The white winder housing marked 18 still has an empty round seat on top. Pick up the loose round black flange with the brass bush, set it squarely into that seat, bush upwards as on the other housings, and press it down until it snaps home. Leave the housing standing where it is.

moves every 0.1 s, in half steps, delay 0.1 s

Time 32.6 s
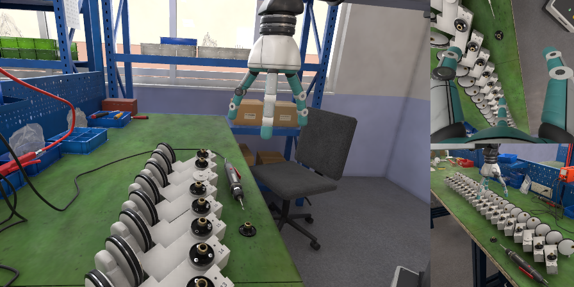C518 R528524366500600500575500434142t500418647i571541647m429541647e552463371

hold
R499500503502500504500t500504500i497498500m503498500
R494500507505500511500t500507500i494497500m506497500
R492498512511498519500t500510500i492495500m508495500
R489494518514498526500t500510500i491495500m509495500
R489488520517498532500t500509500i491495500m509495500
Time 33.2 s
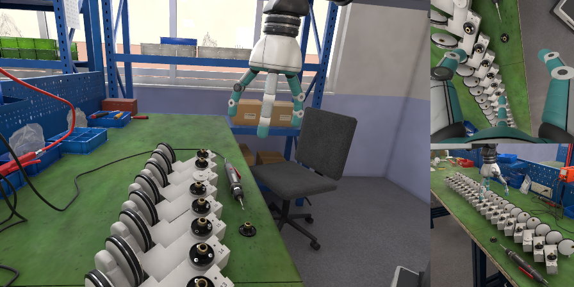C518 R526524368491599505575510435130t500427647i563537647m437537647e555463370

R489482520518498534500t500507500i491495500m509495500
R492476517518500534500t500505500i491495500m509495500
R497472517518500534500t500505500i491495500m509495500
R505468515516500535500t500506500i491495500m509495500
R516464510515500537500t500507500i491495500m509495500
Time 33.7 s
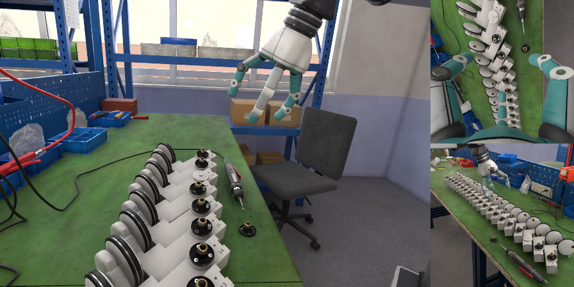C518 R523518374462590520568542440102t500438647i550529647m450529647e569462367

R532462503513500534500t500508500i490494500m510494500
R552464498509500529500t500508500i490494500m510494500
R554474497505500520500t500508500i490494500m510494500
R542486496501500511500t500508500i490494500m510494500
R522496496t500508500i490494500m510494500
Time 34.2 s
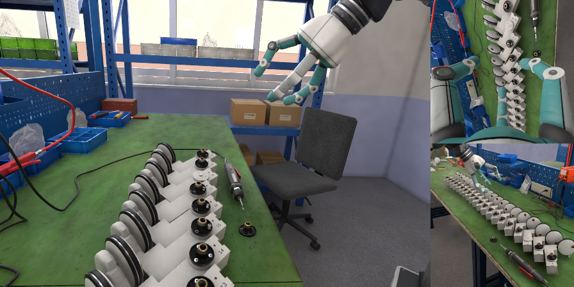C518 R534509374441576526555562444070t500451647i534520647m466520647e594462365

R510500498t500509500i495497500m505497500
R504500498t500510500i495497500m505497500
R502500499t500511500
Rt500505499i498499499m502499499
Rt500513496i483490493m517490493
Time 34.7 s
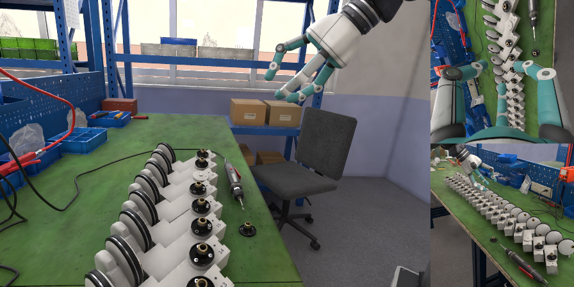C518 R535509374441576526555562444049t500465647i527515647m473516647e595462364

Rt500502500i499499500m501499500
R500502500t500502500i498499500m502499500
R500508500t500499502i507504503m493504503e500510500
R500518500e502520499
R500530500e502532499
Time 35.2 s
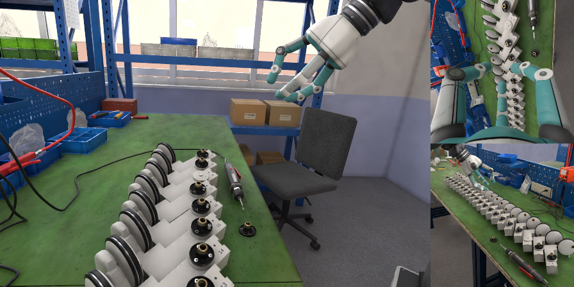C518 R535511374441576526555562444041t500470647i524514646m476514646e595464365

R500538500i502501500m498501500e500538500
R500546500e498542501
R500554500e496546502
R500558500e495546503
R500556500e496546502
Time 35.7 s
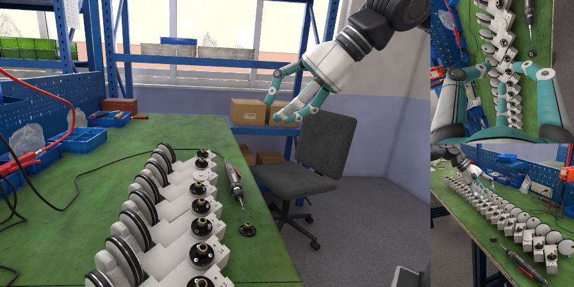C518 R535522374442577526555561443044t500470647i526515647m474515647e595473365

R500552500e498546501
R500554500e498546501
R500552500e500546500
R501552502e500546500
R500552500e500546500
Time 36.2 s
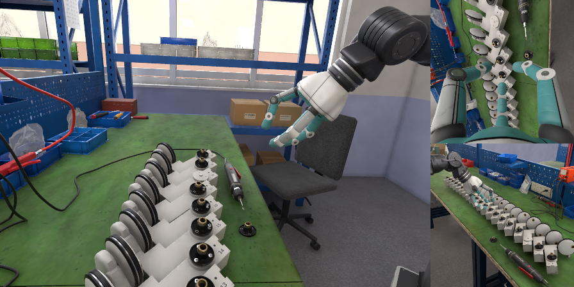C518 R535534374442577526556561443044t500470647i526515647m474515647e594486365

R500552500e500546500
R500552500e500546500
R500552500e500546500
R500554500e498546501
R500554500e498546501
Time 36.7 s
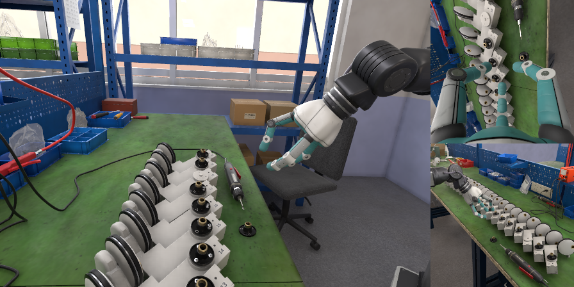C518 R535548374442577526556561443044t500470647i526515647m474515647e594501365

R500552500e500546500
R500552500e500546500
R500552500e500546500
R500554500e500546500
R500552500e500546500
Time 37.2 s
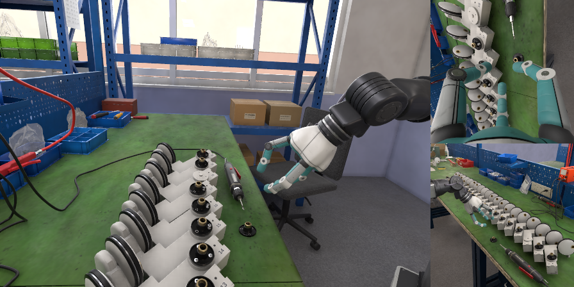C518 R535561374442577526556561443044t500470647i526515647m474515647e594513365

R500552500e500546500
R500550500e500546500
R500546500e504546498
R500538500502500504500e505544497
R500526500e504530498
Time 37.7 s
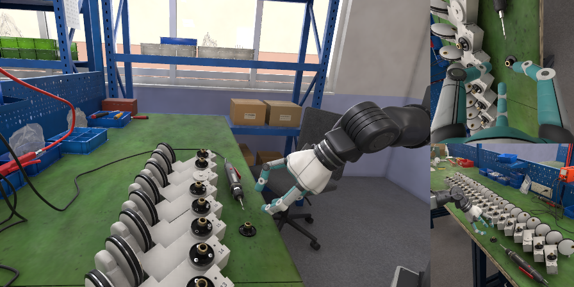C518 R535571374441577526555561443044t500470647i526515647m474515647e595523365

R500514500e502516499
hold
hold
hold
hold
R483506501495504498500
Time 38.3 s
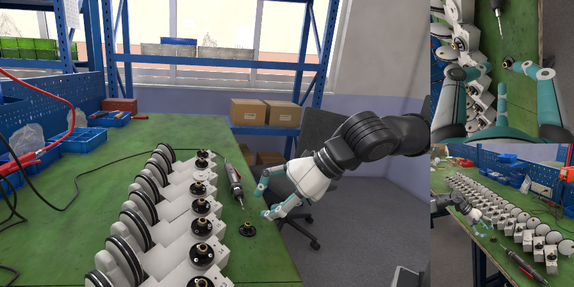C518 R535574374441576526554562444044t500470647i526515647m474515647e595527365

R466514502490508493500
R456526505484512485500
R460534505480512476500
R470538503480512472500
R481536502481512469500
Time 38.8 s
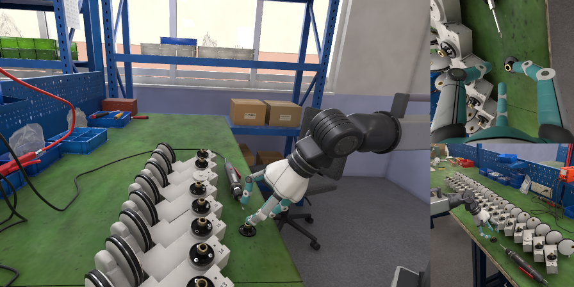C518 R526581375456587520557545431044t500470647i526515647m474515647e578527368

R490530502481510469500
R495526503481510469500
R496522502483510468500
R498518501483508468500
R496512502484508470500
